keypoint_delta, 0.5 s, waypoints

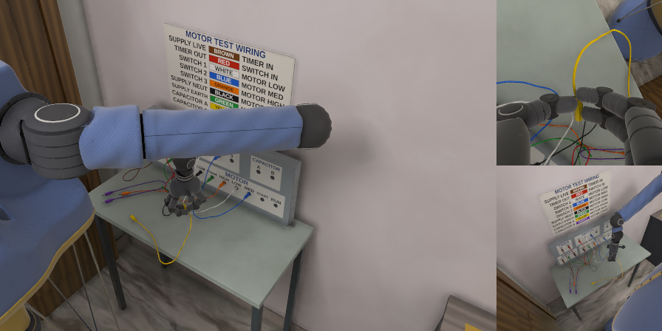R -198 1057 1098, -5 99 11, -94 -1 -34, 1, tips 0 -14 159, 15 5 160, -15 14 161. Camera 1178, 2 61 79, 100 -3 0

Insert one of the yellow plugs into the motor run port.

R615503435509500498516500513t500515491i500489493m500487492
